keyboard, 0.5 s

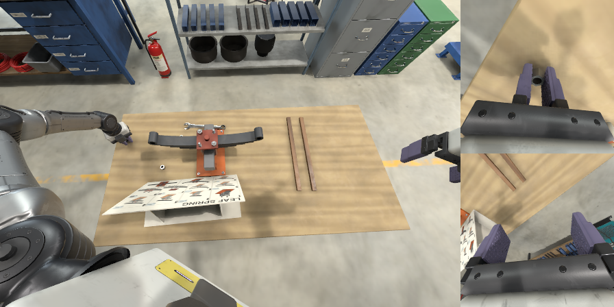R 463 358 120, 0 100 0, 89 0 -46, 94. L -528 755 381, -1 100 0, 83 1 56, 18. Base. Camera 1595, 0 93 38, 100 0 0

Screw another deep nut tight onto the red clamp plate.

L> d15 r85 q16 x18
